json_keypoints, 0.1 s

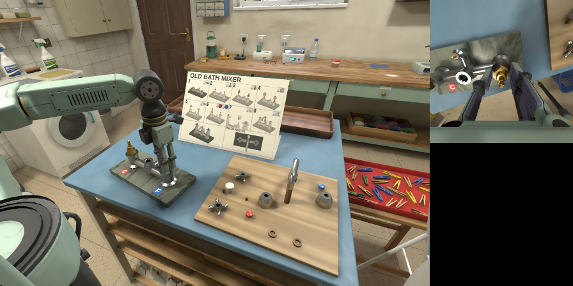R 610 98 100, 0 0 -100, -38 -93 0, 36. Base. Camera 216 -256 508, 76 35 -56, 40 -92 -4
{"arm": {"points": [609.9, 98.0, 220.2, 620.2, 123.3, 100.1, 599.1, 71.9, 100.3]}, "base": [0.0, 0.0, 0.000]}

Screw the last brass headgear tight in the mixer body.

{"arm": {"points": [609.4, 97.9, 220.5, 607.2, 125.1, 100.4, 611.8, 69.7, 100.6]}, "base": [0.1, 0.0, 0.000]}
